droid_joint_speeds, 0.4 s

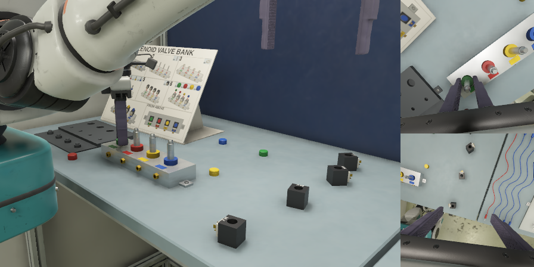R joints 163 63 -132 92 -61 115 -156, 360 -420 308, 0 0 -100, 0 -100 0, 128. L joints 101 30 -103 98 99 -81 30, 461 113 40, 0 0 -100, -60 -80 0, 31. Torso joints 357. Base. Camera -188 -635 339, 77 58 -28, 60 -80 1

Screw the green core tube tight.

[0.00, 0.00, 0.00, 0.00, 0.00, 0.00, 0.00, 0.00, -0.04, 0.00, 0.05, -0.01, -0.03, -0.04, -2.02, 1.00, -0.001, 0.000, 0.000, 0.000]
